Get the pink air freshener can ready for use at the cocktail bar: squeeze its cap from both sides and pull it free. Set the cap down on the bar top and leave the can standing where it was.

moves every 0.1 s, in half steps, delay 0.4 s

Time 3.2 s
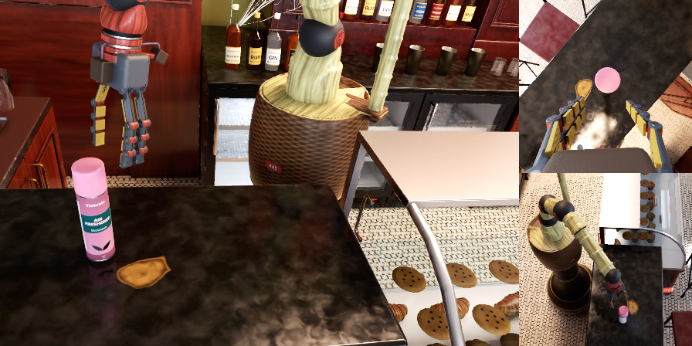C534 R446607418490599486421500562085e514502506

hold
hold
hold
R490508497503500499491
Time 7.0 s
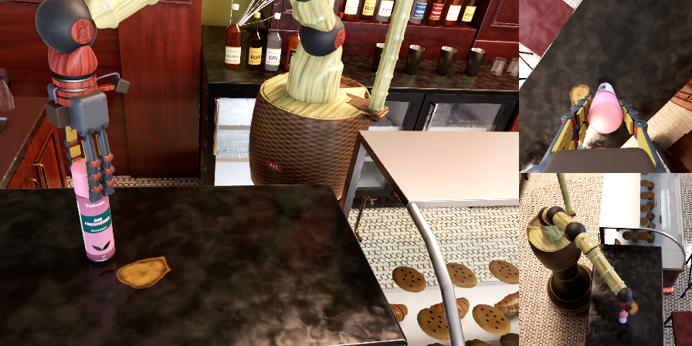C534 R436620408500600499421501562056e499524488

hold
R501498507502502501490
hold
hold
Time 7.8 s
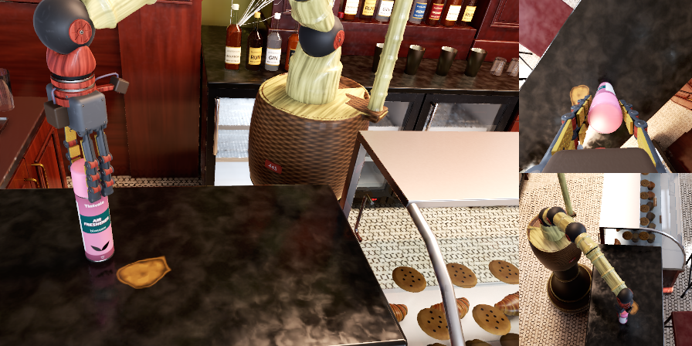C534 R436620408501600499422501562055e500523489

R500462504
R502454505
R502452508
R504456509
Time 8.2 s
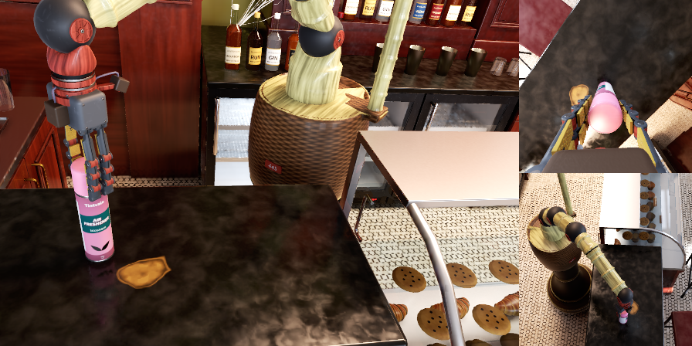C534 R436619408500600500422500562055e500522489

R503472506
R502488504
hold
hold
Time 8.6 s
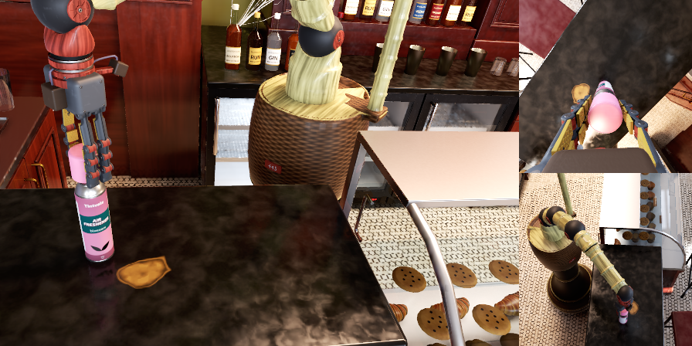C534 R437609409500600500422500562056e501519491

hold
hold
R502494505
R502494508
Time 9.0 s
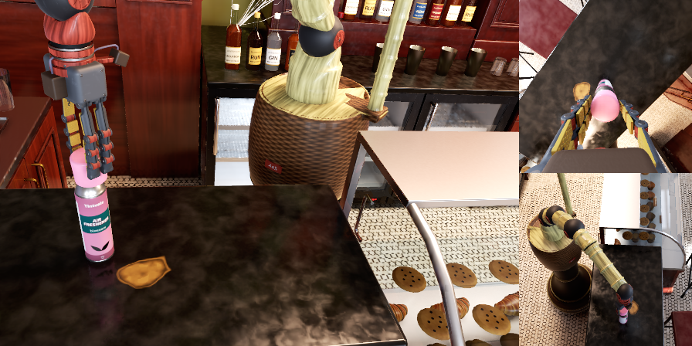C534 R437608409500600500422500562057e501519491

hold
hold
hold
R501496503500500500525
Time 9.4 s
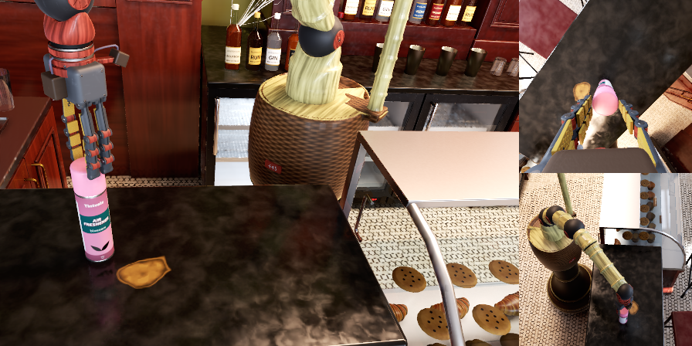C534 R437608409500600500422500562055e502518491

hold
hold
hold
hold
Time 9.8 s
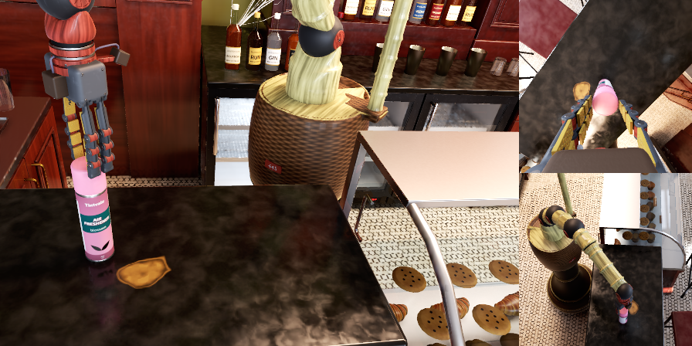C534 R437608409500600500422500562055e502518491

hold
hold
hold
R500502504
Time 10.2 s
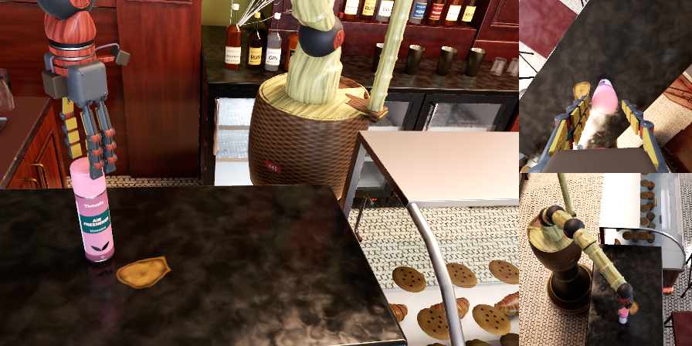C534 R437608409500600500422500562077e502518491

R498516503
R497530501
R497540501
R499538502
R500532504
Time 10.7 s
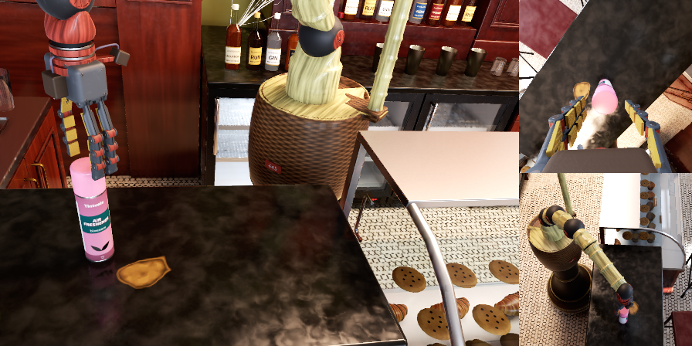C534 R437608409500600500422500562080e501519491

R501516503
R502506505
hold
hold
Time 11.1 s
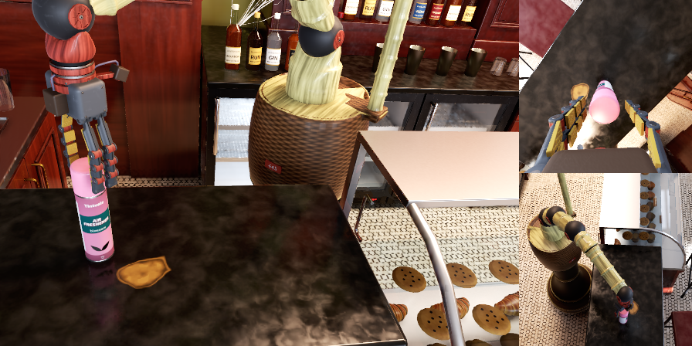C534 R436617408500600500422500562080e500522489

R501496503
hold
hold
R499498502
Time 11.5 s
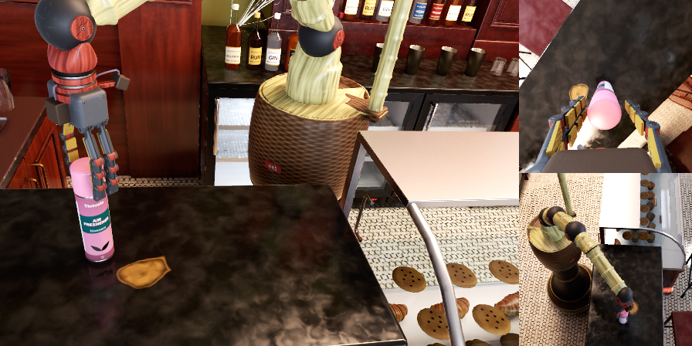C534 R436619409500600500422500562080e500522489

hold
R501496503
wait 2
R501496503500500500460
R501498503500500500460
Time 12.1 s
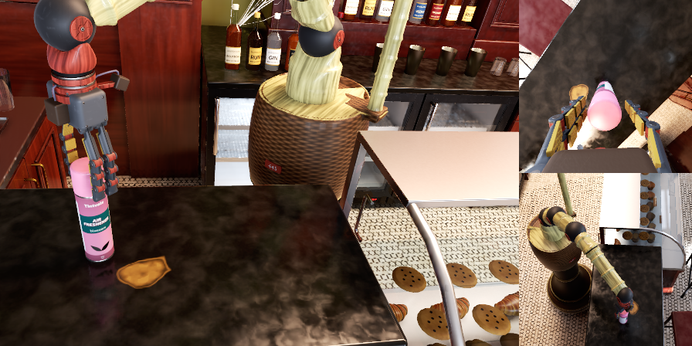C534 R436619408500600500422500562080e500522489

R500498504500500500460
hold
R500496504500500500460
R502496504500500500460
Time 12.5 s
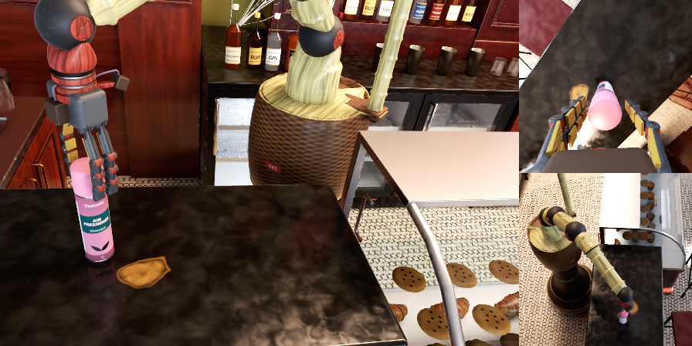C534 R436619408500600500422500562080e500522489

R502496504500500500460
R501496503498500499490
R500494504498500499490
R500484504500500500490
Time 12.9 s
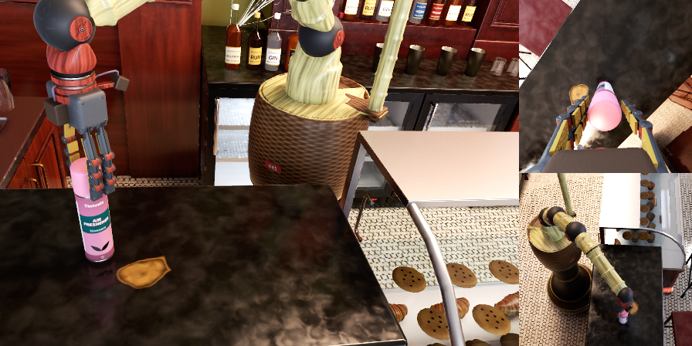C534 R436619408500600500422500562058e500522489

R500472504
R500458504
R502448505
R501448503
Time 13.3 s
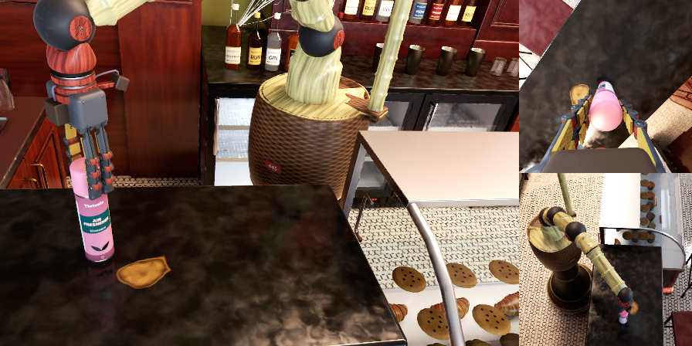C534 R436618408501600500422501562055e500522489

R501458503
R501476503
hold
hold
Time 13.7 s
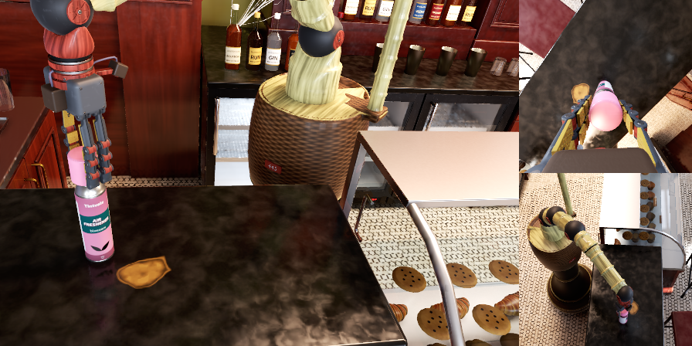C534 R436610408500600500422500562055e501519491

hold
hold
R502496505
R501496507
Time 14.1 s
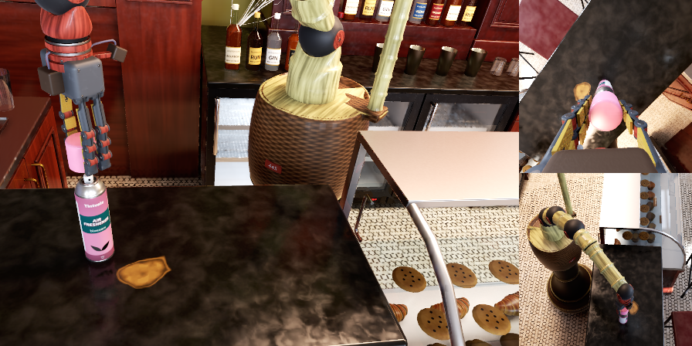C534 R436606408500600500422500562055e501519490

hold
hold
hold
R515494518
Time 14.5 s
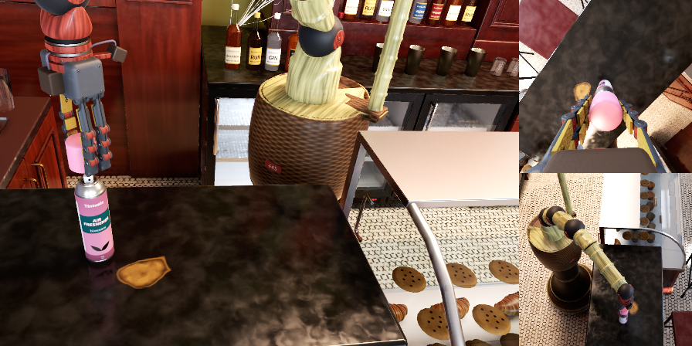C534 R436606408500600500422500562055e501519491

R530490533
R546488549
R556494559
R564512566
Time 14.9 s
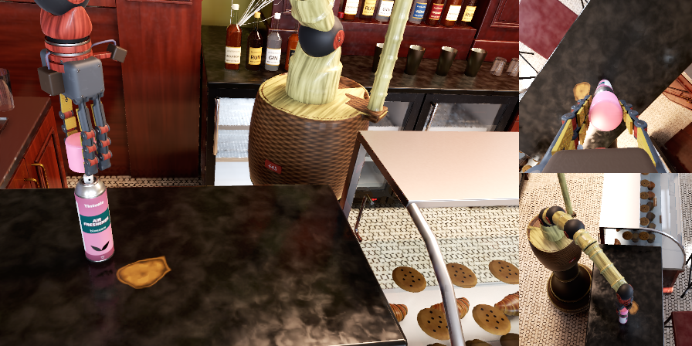C534 R437606409501600500422500562055e502518492

R564532566
R555558557
R543576545
R531590534
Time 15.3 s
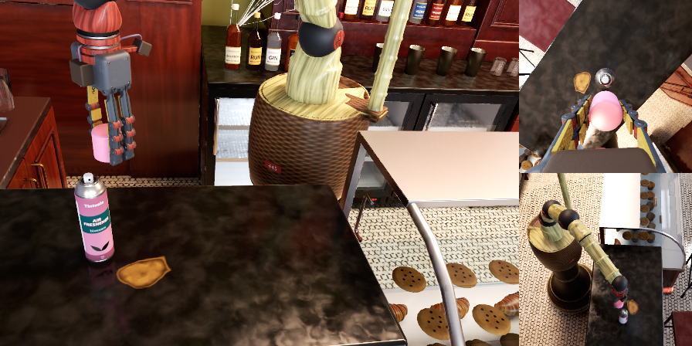C534 R448606421500600499422500562055e510506501

R522596526
R516598521
R512598516
R507596511
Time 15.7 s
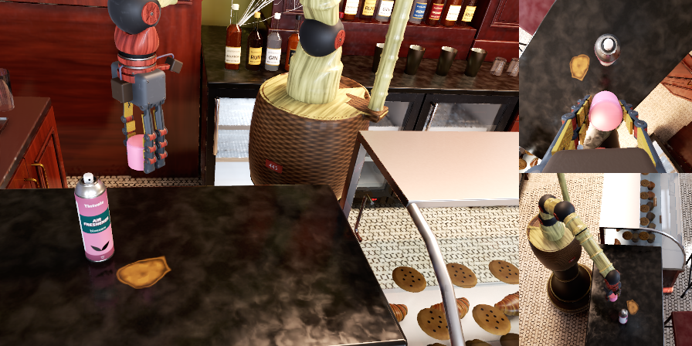C534 R458624431500600500422500562055e514504505

R507592508
R503578506497498501500
R502562505
R500542504
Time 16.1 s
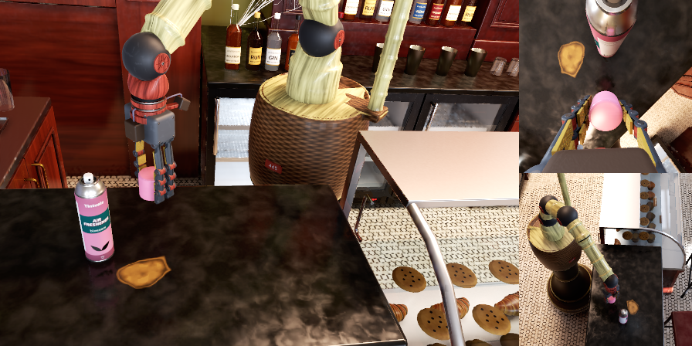C534 R460643433500600501422500562055e511511500

R500526504
R501510503
R501502503
hold
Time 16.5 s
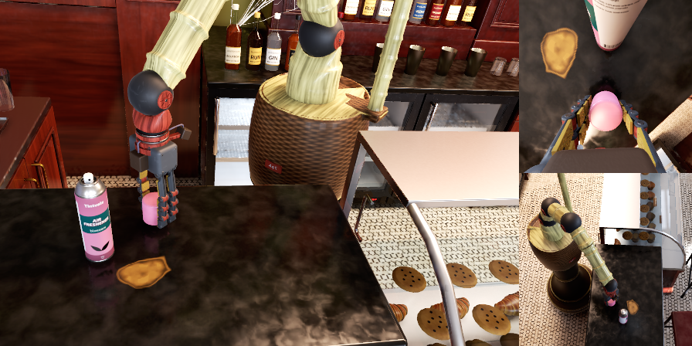C534 R460657433500600500421500562055e508517496

hold
hold
hold
R499496502
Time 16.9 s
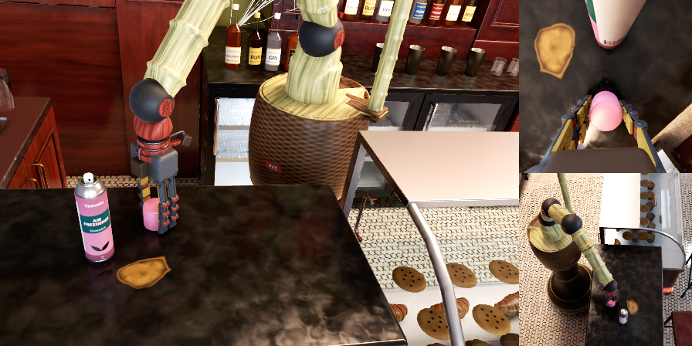C534 R460659433500600500421500562055e507518496

hold
R499496502
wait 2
R501498503
R501502503
R501504503
R500504504
R501496503
hold
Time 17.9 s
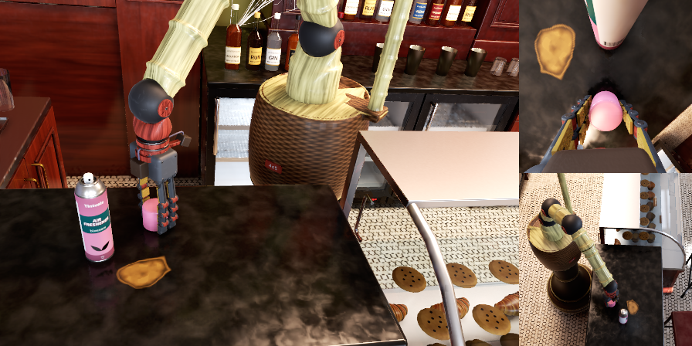C534 R460659433500600500421500562055e507519495

hold
hold
hold
hold
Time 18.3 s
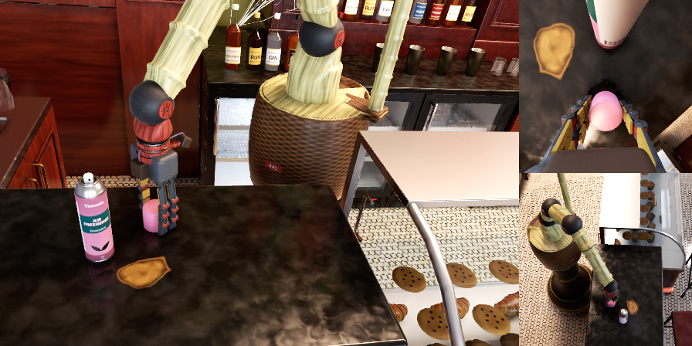C534 R460660433500600500421500562055e507519495

R498496503500500500523
hold
hold
hold
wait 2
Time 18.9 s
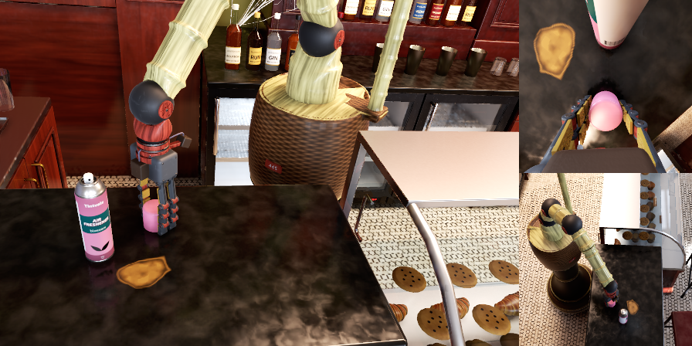C534 R460660433500600500421500562055e507519495

hold
hold
R501496503
R500480504
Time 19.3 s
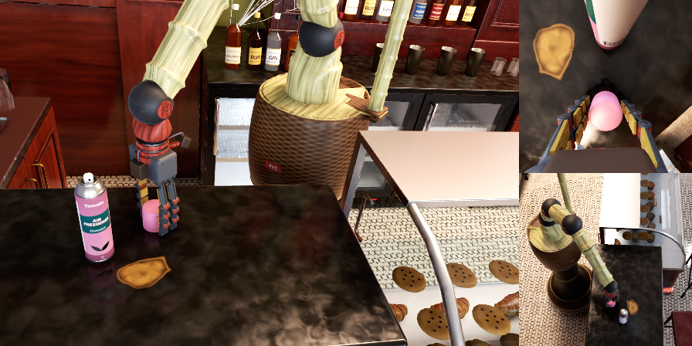C534 R460660433500600500421500562072e507519495

R502458505
R502434508
R507422511
R512410519
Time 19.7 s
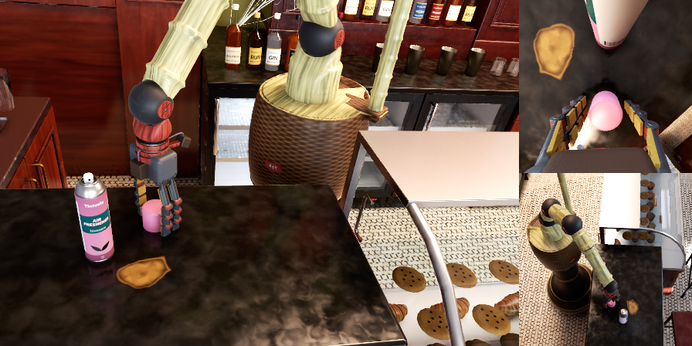C534 R460660433500600500421500562078e507518495

R517404523
R520410530
R524422534
R524440534
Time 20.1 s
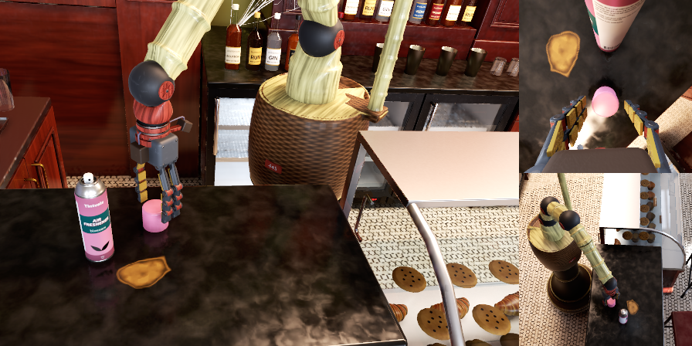C534 R461646434500600499421500562078e512509502

R520454530
R511474520
hold
hold
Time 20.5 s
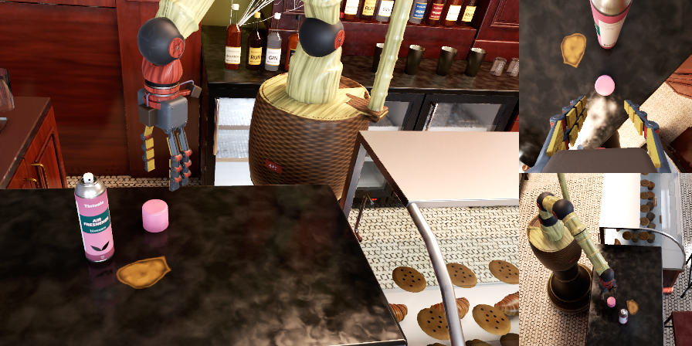C534 R466629440500600499421500562078e519499511

hold
hold
hold
hold
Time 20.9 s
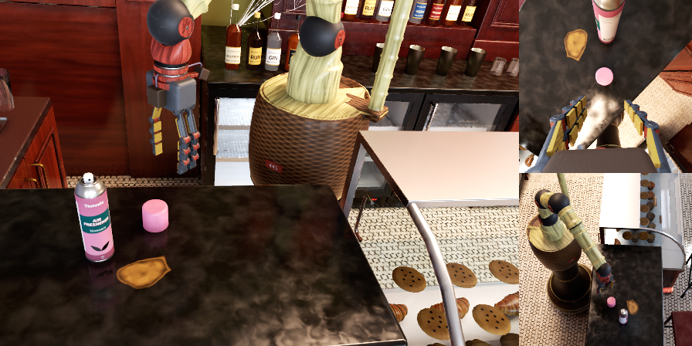C534 R468625443500600500421500562078e521497513

hold
hold
hold
hold
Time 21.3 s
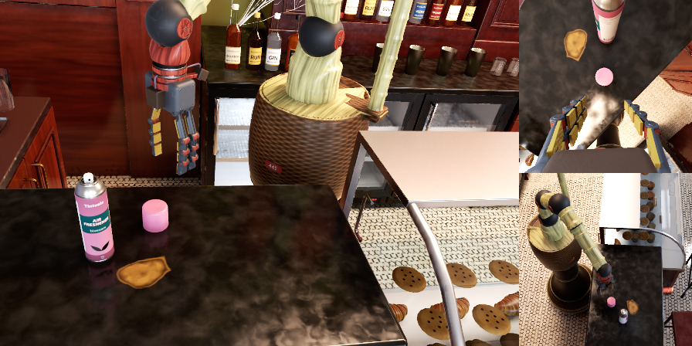C534 R468625443500600500421500562078e521497513

hold
hold
hold
hold
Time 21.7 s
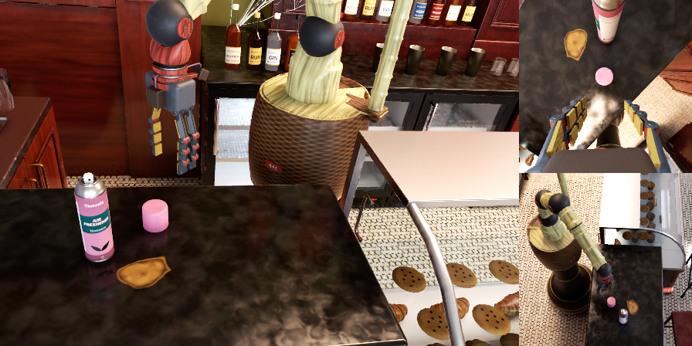C534 R468625443500600500421500562078e521497513

hold
hold
hold
hold
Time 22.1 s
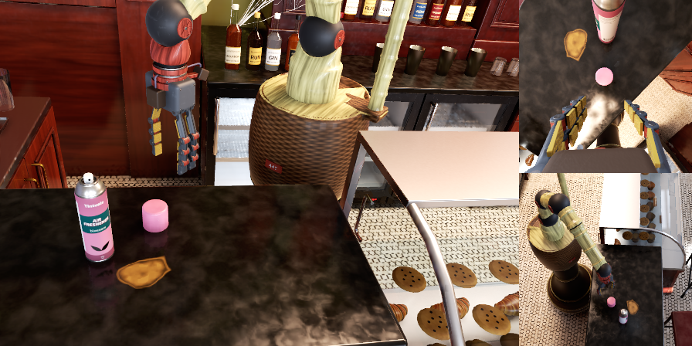C534 R468625443500600500421500562078e521497513

done
